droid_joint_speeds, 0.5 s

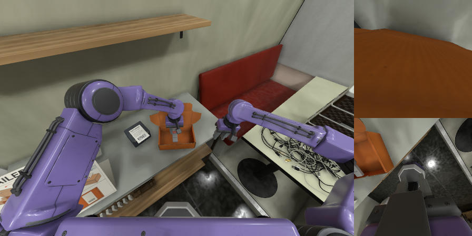R joints 91 63 82 114 -61 -91 78, 463 -222 139, 2 14 -99, 1 -99 -14, 32. L joints 119 -9 29 78 -16 -54 63, 533 16 83, 2 1 -100, 7 -100 -1, 29. Torso joints 830. Base. Camera 127 -1 682, 65 0 -76, 0 -100 0

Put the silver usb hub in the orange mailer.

[0.00, 0.01, 0.00, 0.00, -0.01, 0.01, -0.01, 0.66, -0.26, -0.08, -0.08, -0.18, -0.09, 0.10, -0.01, 1.00, 0.002, 0.000, 0.000, 0.000]
